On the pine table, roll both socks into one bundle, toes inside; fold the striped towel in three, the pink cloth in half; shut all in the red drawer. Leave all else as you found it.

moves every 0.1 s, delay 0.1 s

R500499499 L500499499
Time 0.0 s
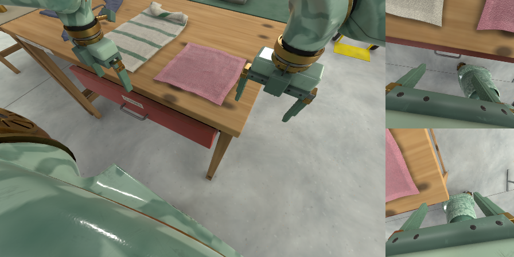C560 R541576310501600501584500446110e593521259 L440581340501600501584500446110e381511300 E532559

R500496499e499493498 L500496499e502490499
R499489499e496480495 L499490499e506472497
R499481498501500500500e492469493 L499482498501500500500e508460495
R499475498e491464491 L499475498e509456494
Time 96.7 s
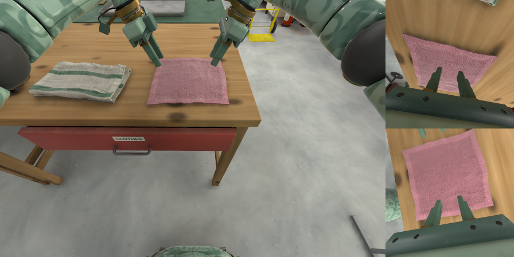C555 R517573368463593500501500600038e569529303 L473570369538593500501500600037e424531303 E500554

R503525499e508510499 L504524498
R503525498 L504525498
R503522498 L503523498
R502517499 L501518499
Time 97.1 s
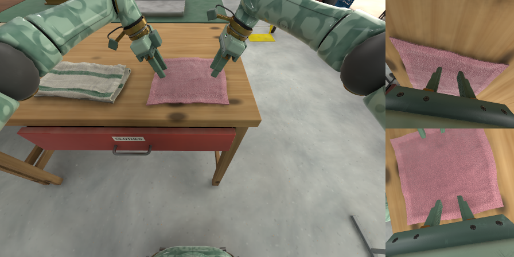C555 R518583368463593500500500600038e572534303 L475581368538593500501500600037e423537303 E500554

R500512499501500500488 L500513499500500500488
R500506499 L500506498
R500502498500500500490 L500502498500500501490
R500502498499500500490 L500503498499500501490
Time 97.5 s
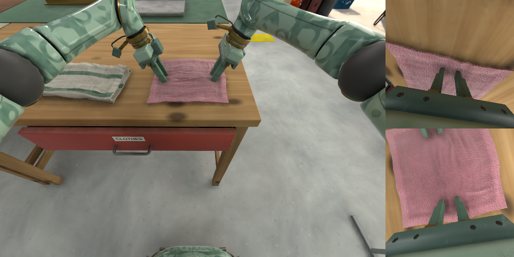C555 R518586368462593501500500600023e572536303 L475584368538593500501499600023e422539303 E500554

R500502498499500500490 L500503498499500500490
R500502498500500500492 L500503498500500500492
R500502498500500500494 L500503498500500500493
L500503498
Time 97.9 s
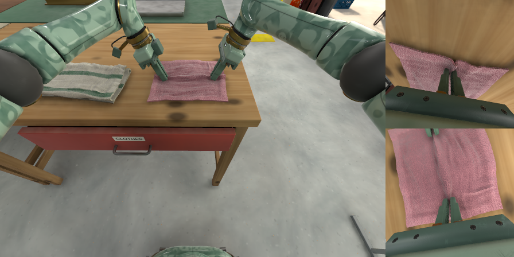C555 R518586367462592500500500600005e573536303 L475584368538593500501499600005e422539303 E500554

R501502499 L500503497
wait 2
R500502499
hold
R500500499500500499500 L500501500
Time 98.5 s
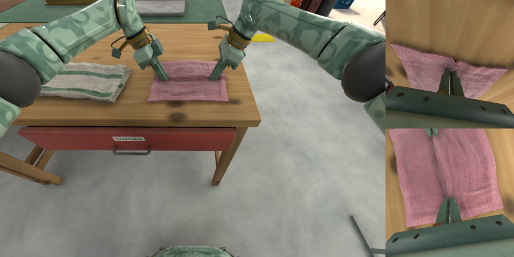C555 R518586367462592501501500600005e574536303 L475584367538593500501499600005e421539303 E500554

R500491501503500499500 L500492502502500500500
R501479504506500500500 L500480504506500500500
R500463507510500500500 L500464506510500500500
R500454508513500500500 L500453509513500500500
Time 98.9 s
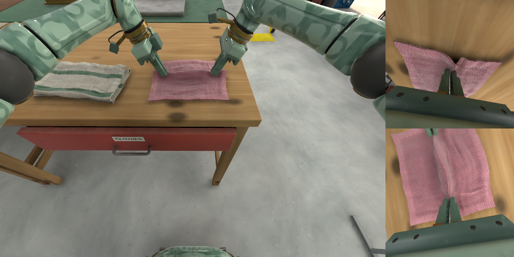C555 R518578369462592509500491600005e577532302 L475575369538592508501491600004e418535302 E500554

R500450509514500500500e509473495 L500450510514500500500
R501451509514500500500 L500452510514500500500
R500456505512500499500 L500457506513500501500
R500467499510501499500 L500467500510500501500
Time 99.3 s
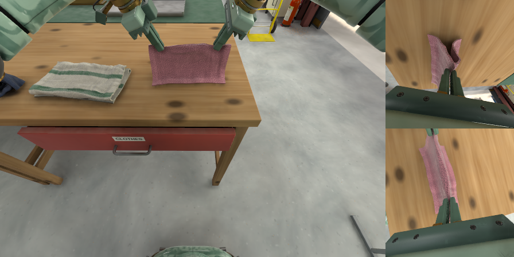C555 R518557373463589527500471596005e580522300 L475555373537589527501471596004e415526300 E500554

R500494486503501498500 L500493487503499502500e488502496
R500521474496501497500 L500521474496499503500
R500536469492501496500 L499535468492499504500
R500538465490501496500 L499537465491499505500
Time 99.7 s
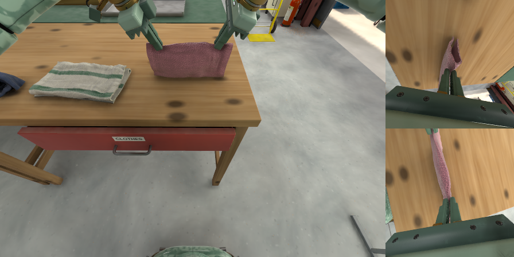C555 R518562364467591526501472596005e587522298 L475559364533591525501473596004e409529298 E500554

R500537463489500496500 L500537463490499505500
R500535464489500495500e506505498 L500535463490499504500
R500532464490501495500e504502499 L499531464490499504500
R500525466491501496500 L499525465490499504500
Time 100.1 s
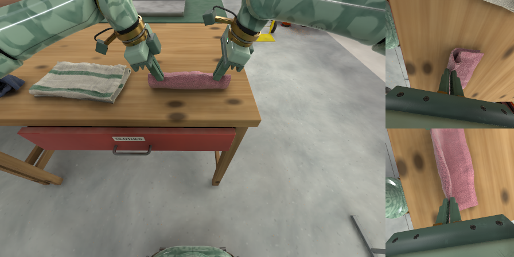C555 R518578348474596513501487599005e590525297 L475575348527596513501487599004e404535297 E500554

R500519468491500496500 L499519467491500504500
R500513470492500497500 L499514470492500504500
R500508477494500498500 L499508477494500503500
R501505484496500498500 L500504484496500501500
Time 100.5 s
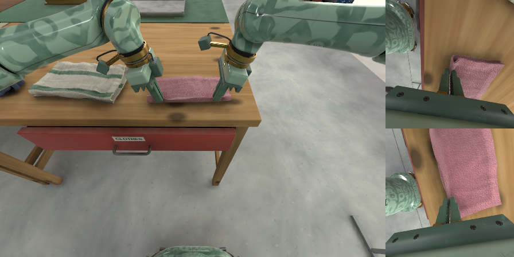C555 R518584336478598502501498600005e592525296 L475582336521598502501498600004e402537296 E500554

R500502492 L500502491
R500500497499499500500
hold
hold
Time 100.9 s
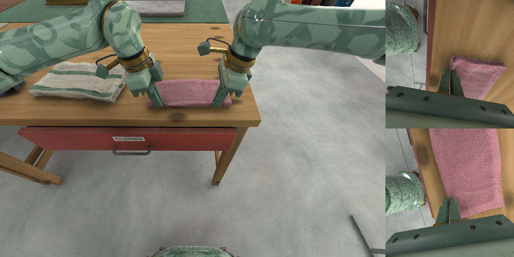C555 R518585334479598500500500600005e592526296 L475582334521598501501499600004e401538295 E500554

R500498498500500500516 L500498498499500501516
R500495496500500500530 L500495496499500501531
R500485496 L500486496500500500500
R499476496 L500476497
